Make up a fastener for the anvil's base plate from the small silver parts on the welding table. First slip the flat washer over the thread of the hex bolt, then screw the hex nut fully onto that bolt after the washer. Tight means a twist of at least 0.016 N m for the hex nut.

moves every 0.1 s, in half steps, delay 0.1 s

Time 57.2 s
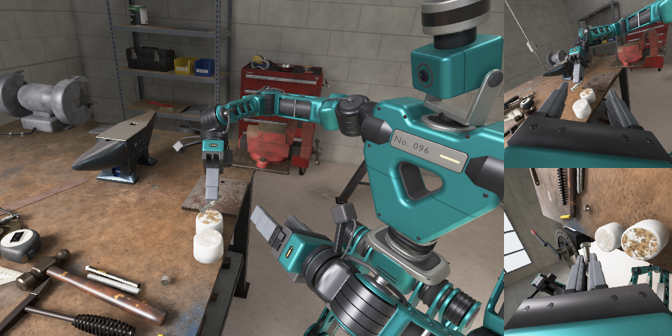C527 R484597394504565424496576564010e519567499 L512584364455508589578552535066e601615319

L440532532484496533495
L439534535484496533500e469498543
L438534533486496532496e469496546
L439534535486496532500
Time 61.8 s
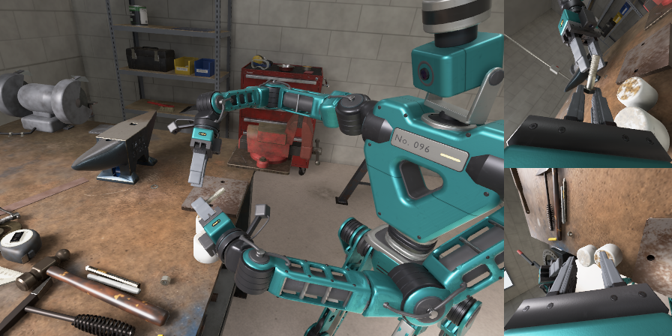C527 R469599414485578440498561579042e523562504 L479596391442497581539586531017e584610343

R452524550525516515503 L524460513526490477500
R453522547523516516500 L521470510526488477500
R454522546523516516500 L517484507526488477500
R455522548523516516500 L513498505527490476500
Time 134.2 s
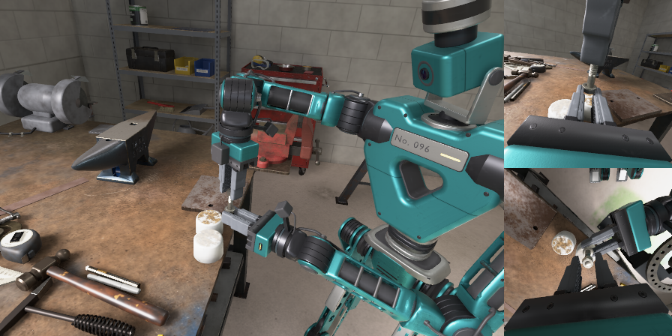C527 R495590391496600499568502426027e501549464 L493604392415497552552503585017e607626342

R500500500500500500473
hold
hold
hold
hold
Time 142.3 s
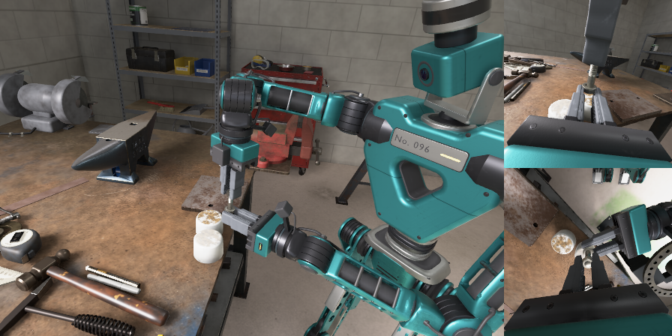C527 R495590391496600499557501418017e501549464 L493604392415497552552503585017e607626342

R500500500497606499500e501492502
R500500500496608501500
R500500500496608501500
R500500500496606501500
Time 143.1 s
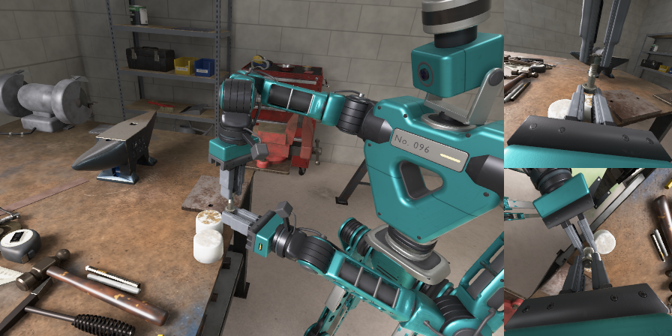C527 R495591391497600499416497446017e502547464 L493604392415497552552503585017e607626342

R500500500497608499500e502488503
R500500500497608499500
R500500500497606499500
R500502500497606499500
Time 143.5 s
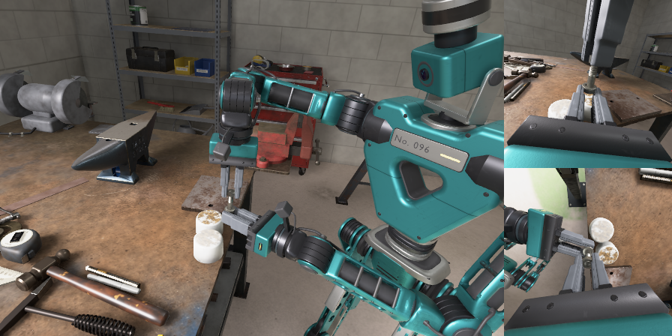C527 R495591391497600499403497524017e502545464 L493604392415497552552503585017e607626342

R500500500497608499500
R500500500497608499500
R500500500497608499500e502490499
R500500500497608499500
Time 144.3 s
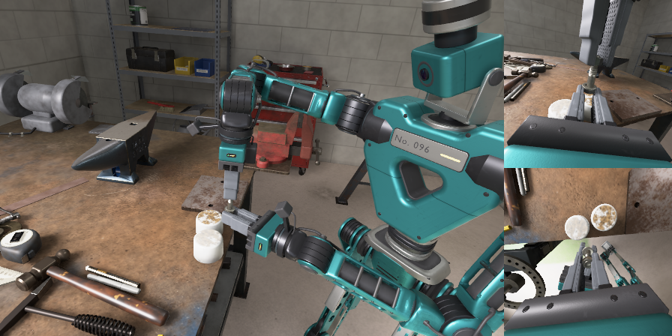C527 R495591391496600499528502596017e502544465 L493604392415497552552503585017e607626342

R500500500500522500500
hold
hold
R500500500500520500500e502492499
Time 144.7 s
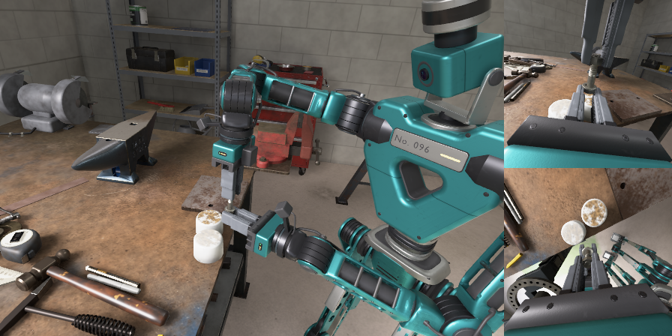C527 R495591391496600499545503589017e502544465 L493604392415497552552503585017e607626342

R500500500499540498500
R500500500499546498500
R500500500499546498500
R500500500499546498500
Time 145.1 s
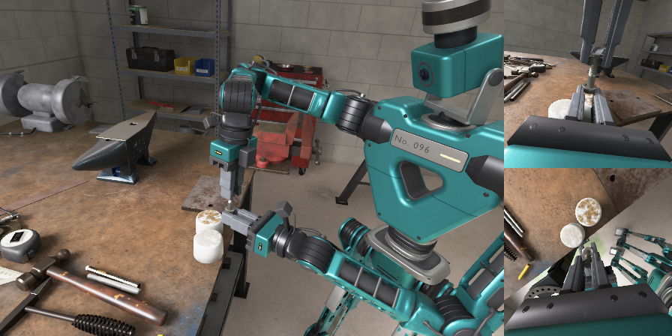C527 R495591391496600499567503574017e503543465 L493604392415497553553503585017e607626342

R500500500498544501500
R500500500498530501500
hold
hold
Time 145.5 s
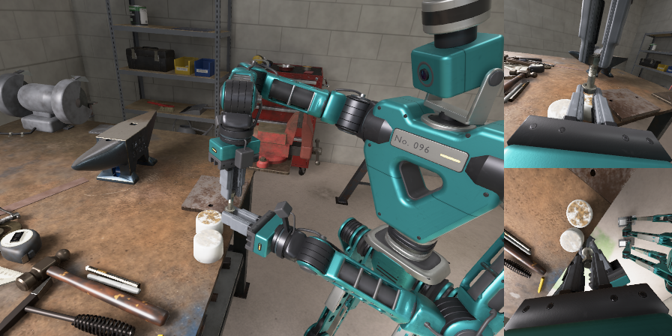C527 R495591392496600499583504556017e503542465 L493604393416497554554503584018e606626341

R499500498502504499514
hold
R500500500
hold
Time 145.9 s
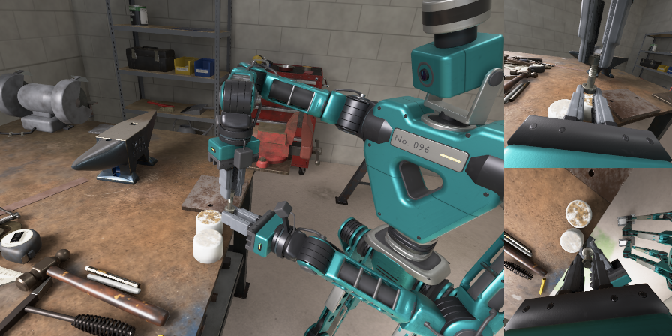C527 R495591391496600500583503555027e503542464 L493604392415497553553503585017e607626342

R500500500497500499500
R500500500492498496500
R500502500486498490500
R500502500480496485500
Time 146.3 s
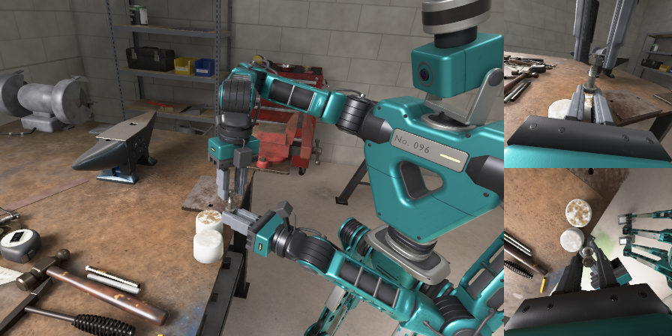C527 R495591391499600496583504555031e503544467 L493604392415497552552503585017e607627342

R500500500475496481500
R498500501474496479500
R498500501472494478500
R500502500472494478500
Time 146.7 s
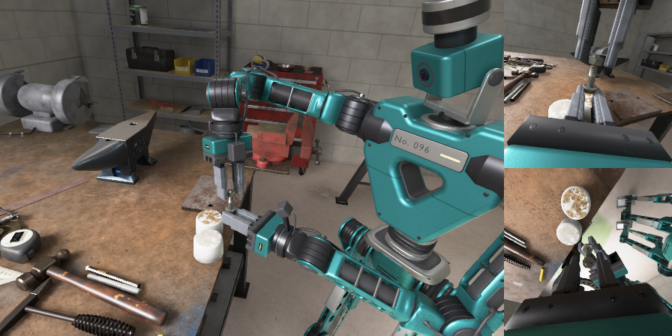C527 R495591391513596477582503557031e505549476 L493604392415497552552503585017e607626342

R502502499474496479500
R502502499474496479500
R500500500474494479500
R498500501474494479500
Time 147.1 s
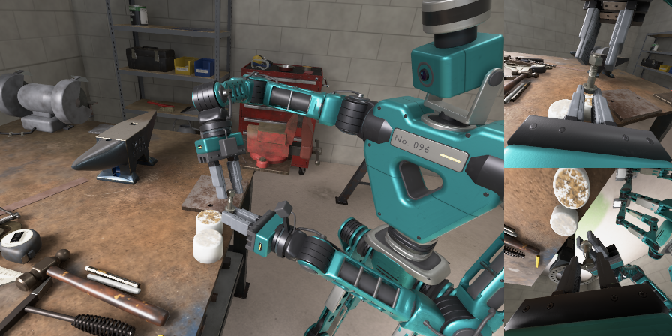C527 R495591391529587459580502560031e507554482 L493604392415497552552503585017e607626342

R498500501474496479500
R500502500474496479500
R500500500474496479500e506514515
R500500500478496486500
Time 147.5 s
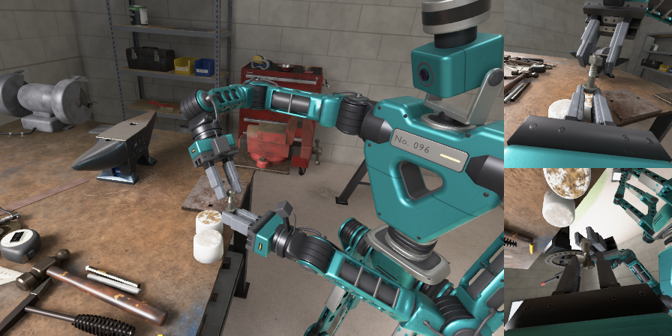C527 R495592392543571444578502563031e509558486 L493604392415497552552503585017e607626342

R500500500486498490500
R500500500494500495500
hold
hold
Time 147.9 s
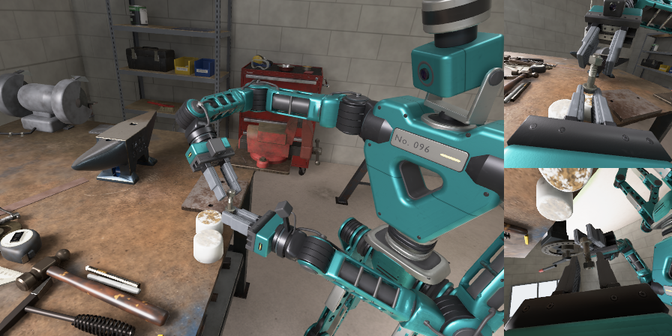C527 R494592392548563438577503563031e509559486 L493604392415497552552503585017e607626342

R500500500500500500469
hold
hold
hold
hold
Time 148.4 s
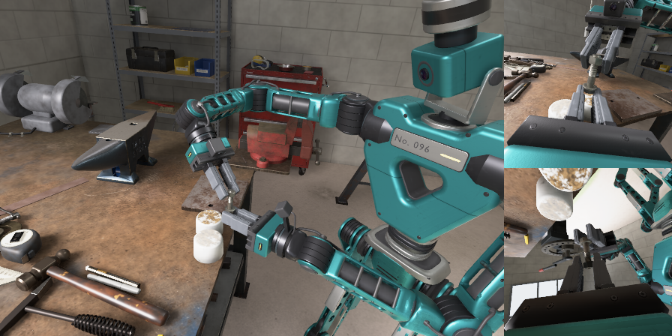C527 R494592392548563438577503563019e509559486 L493604392415497552552503585017e607626342

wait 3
L500498500500500500517
hold
hold
L500500500
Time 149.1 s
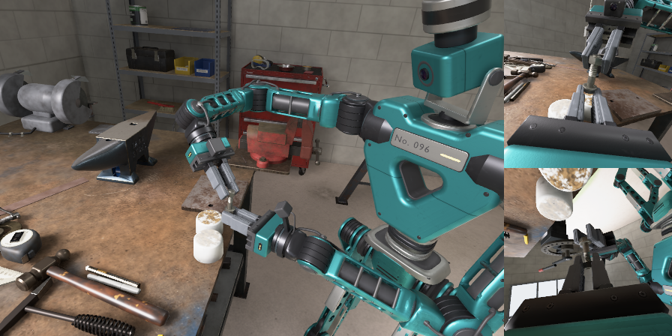C527 R494592392548563438577503563017e509559486 L493604392415497553553503585026e607626342

hold
hold
hold
hold
R481492511502498503500 L503500498
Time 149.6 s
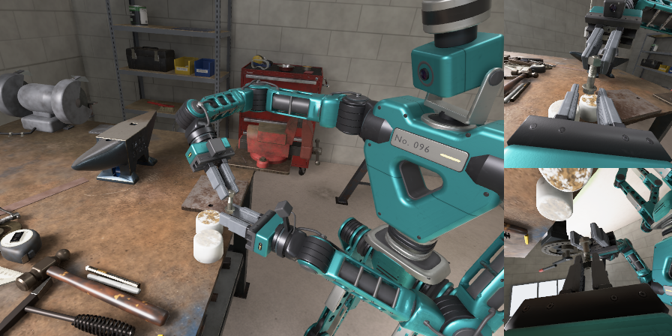C527 R494592392548563438577503563017e509559486 L493604392415497553553503585034e607626342

R460488520503496508500 L505500497500500500503
R455502519507492517500 L507502495
R458520512513488525500 L509500496
R459528507514486531500 L511500495
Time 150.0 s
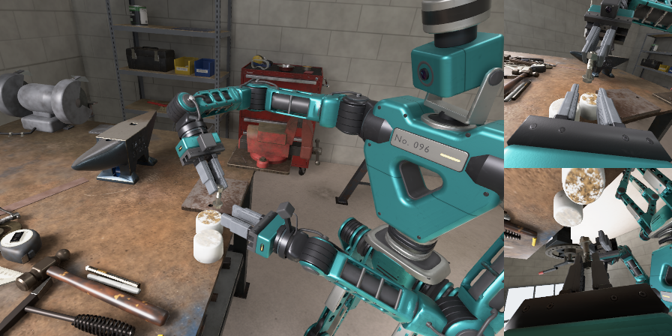C527 R486592396543572445573508568017e508558483 L494604392415497553553503585037e608627341

R459528507514486531500 L510500493
R460526508514486531500 L510500493
R460524508514486531500 L510500493
R460524508513486533500 L510500493
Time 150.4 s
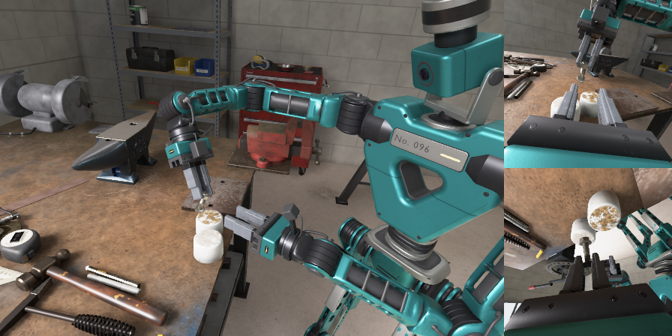C527 R476598397530586458562516577017e505557478 L496604390415497553553503585037e610627340

R461524507513486533500 L509500496500500500503
R461524507514486531500 L509500496
R461522507514486531500 L510500493500500500504
R459522507514486531500 L510502493
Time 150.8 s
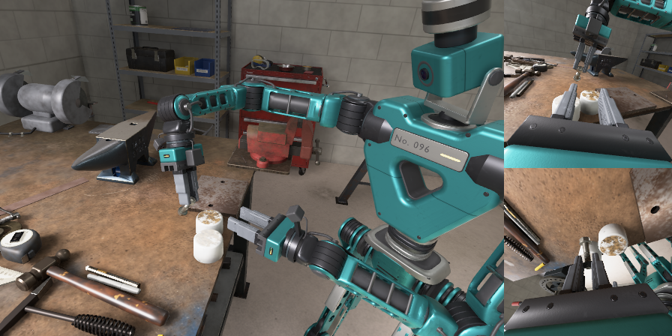C527 R468604399512595471548520585017e504556475 L498604389415497553552503585041e612628339

R460520508514486531500 L509500496
R461520507514486531500e498492494 L509500496
R460520506513486533500e498492494 L510500493500500500503e510502493
R460520506514486531500 L510502493e509508496
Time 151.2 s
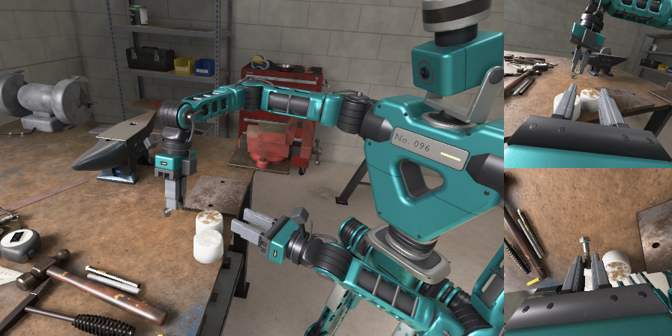C527 R459608401491598482534520592017e503554473 L501604388415497553553503585044e615628338

R460520508514486531500 L510502493e509508496
R459518507514486531500 L509498496e508502494
R460518506513486533500 L509500496e508502494
R460518506514486531500 L510500493e511500495
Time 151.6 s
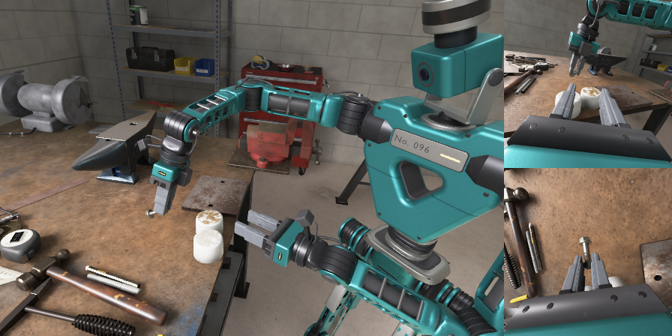C527 R450612403470595491519516597017e503555472 L503605386415497553553503585044e616629337

R459518507513486530500 L510500493500500500503e511500495
R457518505514486531500 L511500495e510502493
R456518506513486533500 L509500496500500500504e508502494
R457518505513486533500 L508500494
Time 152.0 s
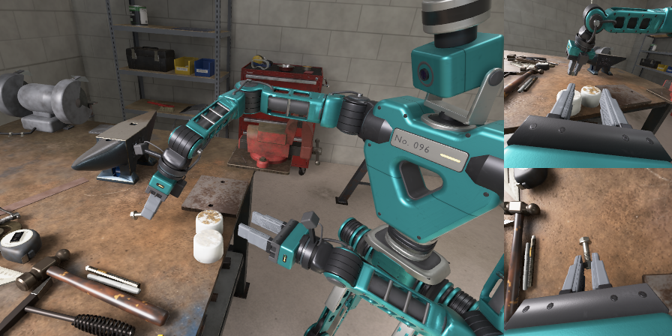C527 R440616404449586496506508600017e502556470 L505605385415497553553503585048e619629336

R459522504513486530500 L510500493
R471532503509490520500 L510500493
R485540503505496511500 L509500496
R494534502 L508500497
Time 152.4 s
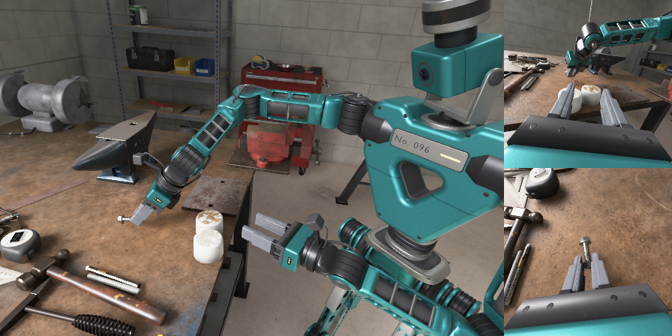C527 R434623405436577498497500600017e502560468 L507605384415497553552503585048e621629335

R500522500 L505500497500500500503
R500508500
hold
hold
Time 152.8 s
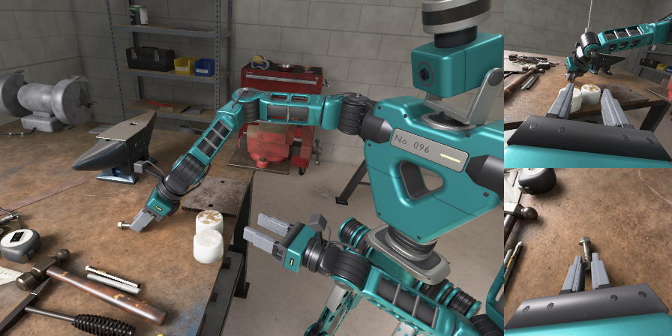C527 R434626405436577499498500600017e502561468 L508605383415497553552503585051e621630334

hold
hold
hold
R500500500500500500516
hold
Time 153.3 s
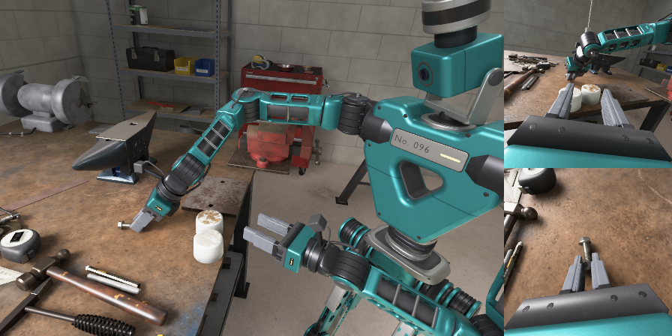C527 R434626405436577498498500600017e502561468 L508605383415497553552503585051e621630334

hold
hold
hold
hold
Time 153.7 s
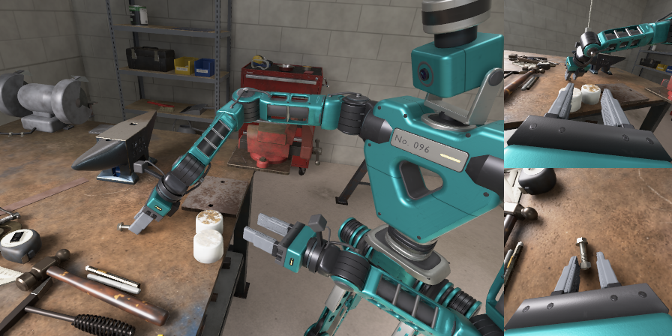C527 R434626405436577498498500600033e502561468 L508605383415497553552503585051e621630334

hold
hold
R500480500500500500508
R503456501500500500528
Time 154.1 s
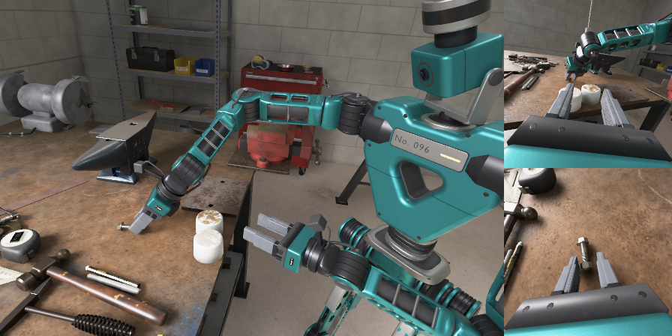C527 R434626405436577499498500600033e502561468 L508605383415497553552503585051e621630334

R510428500
R514412500500500500529e508460522
R513422501
R510448500
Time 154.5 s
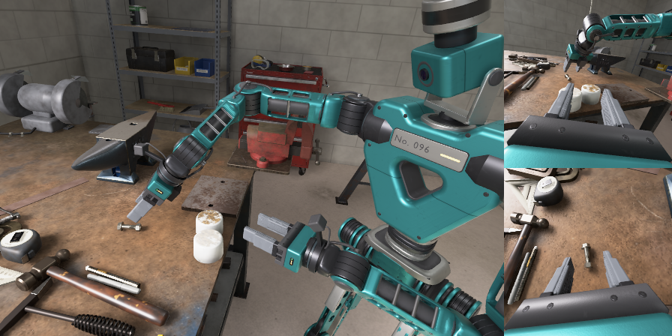C527 R436610405436577498497500600063e503554471 L508605383415497553552503585051e621629334

R506476501500500500500
hold
hold
hold
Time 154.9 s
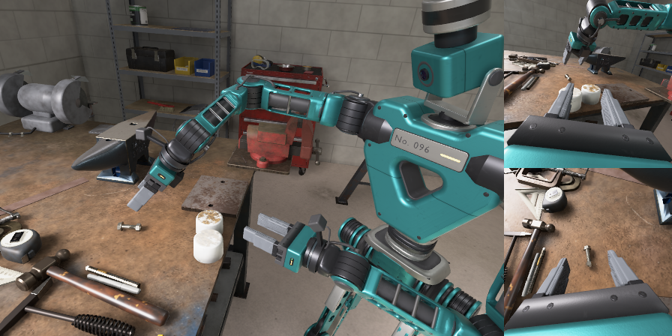C527 R437605405436577498497500600070e503553472 L508605383415497553552503585051e621630334

hold
hold
hold
hold
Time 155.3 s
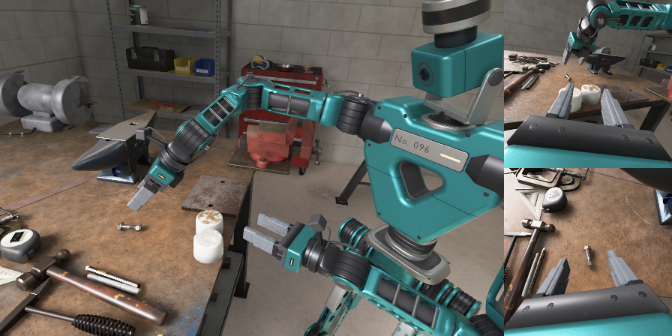C527 R437605405436577498497500600070e503553472 L508605383415497553552503585051e621630334

hold
hold
